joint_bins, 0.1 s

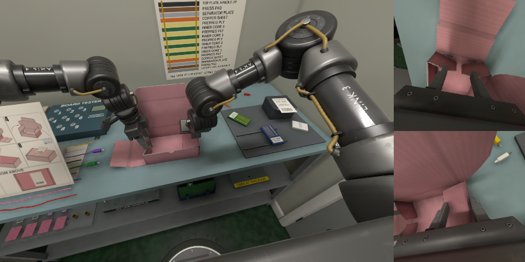R joints 107 9 -117 113 -62 -28 11, 563 -65 72, 56 10 -82, 2 -99 -11, 50. L joints 105 20 -110 97 -65 13 79, 543 122 72, 1 -15 -99, 100 2 1, 53. Torso joints 703. Base. Head -10 47. Camera 126 -14 539, 67 -12 -73, -17 -98 0

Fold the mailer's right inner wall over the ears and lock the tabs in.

127 119 124 125 119 127 133 123 128 128 128 128 128 128 128 126 128 128 128 128 128 128
